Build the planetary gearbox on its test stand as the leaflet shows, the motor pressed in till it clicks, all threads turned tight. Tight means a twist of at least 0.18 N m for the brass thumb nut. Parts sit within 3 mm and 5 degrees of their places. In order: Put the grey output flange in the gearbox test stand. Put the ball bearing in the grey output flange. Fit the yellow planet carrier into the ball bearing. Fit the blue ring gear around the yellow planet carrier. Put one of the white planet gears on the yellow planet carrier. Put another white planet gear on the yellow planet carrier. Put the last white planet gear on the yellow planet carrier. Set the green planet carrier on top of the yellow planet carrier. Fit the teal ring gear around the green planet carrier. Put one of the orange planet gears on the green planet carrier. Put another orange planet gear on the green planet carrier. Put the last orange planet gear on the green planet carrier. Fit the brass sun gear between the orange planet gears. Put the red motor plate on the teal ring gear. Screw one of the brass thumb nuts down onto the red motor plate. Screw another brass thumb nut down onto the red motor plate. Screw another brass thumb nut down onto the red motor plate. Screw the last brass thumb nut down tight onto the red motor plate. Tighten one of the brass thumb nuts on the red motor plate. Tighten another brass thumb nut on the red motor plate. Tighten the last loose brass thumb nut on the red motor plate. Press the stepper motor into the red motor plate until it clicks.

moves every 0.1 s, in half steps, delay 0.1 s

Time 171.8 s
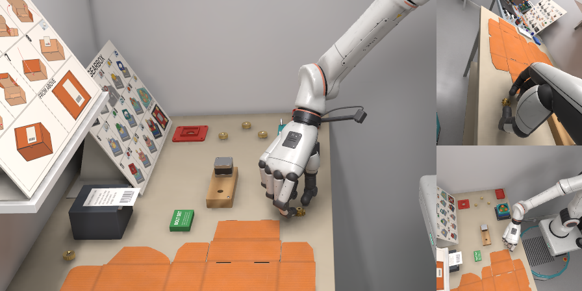C526 R528714599499600498440498420016t524540655i524593657m509561605r486557594l470555585e617581604

hold
hold
Rt500505500i500495500
hold
Ri501495500
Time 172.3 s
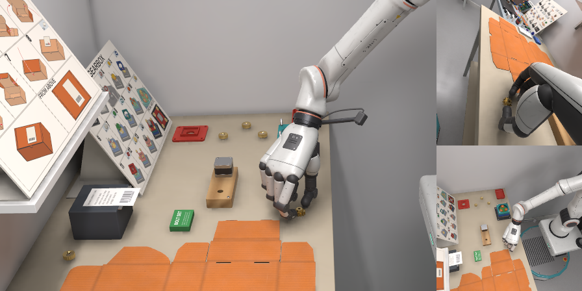C526 R528715599498600498440498420015t524541655i524593657m509561605r486557594l470555585e616581604

Rt500502500i501494500
hold
Rt500502500i500494500
Rt500499499i500498499
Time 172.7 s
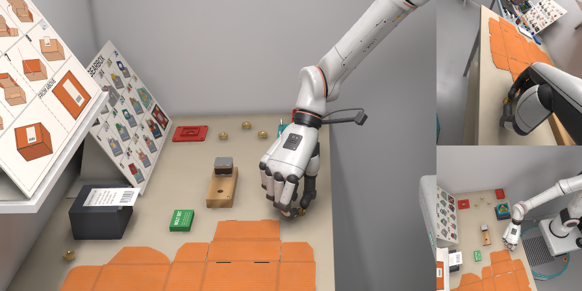C526 R528715599498600498440498420008t525545655i525586657m509561605r486557594l470555585e616581604

Rt500502498i500497497m500500497r500500498l500501498
Rt500503498i501496497m500500495r500500496l501500496
Rt501505498i501496498r500500496l501501496
Rm500500495r500500496l501501496
